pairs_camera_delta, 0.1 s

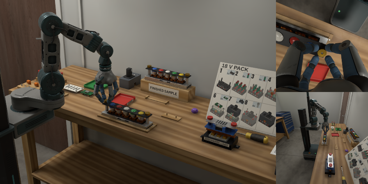R -162 34 1880, 0 92 40, -52 -34 78, 31, tips 0 -25 158, 25 0 157, 0 25 158, -25 0 157. Base. Camera 875, 0 -92 -40

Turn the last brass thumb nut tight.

position x=+0 y=+1 z=+1 rotation rx=-0.1 ry=-26.2 rz=-11.4 grip=-2 thumb thumb_x=+0 thumb_y=+3 thumb_z=+0 index index_x=-2 index_y=+0 index_z=+1 middle middle_x=+0 middle_y=-3 middle_z=+0 ring ring_x=+2 ring_y=+0 ring_z=+0 | base forward=+0 left=+0 turn_left=+0.0
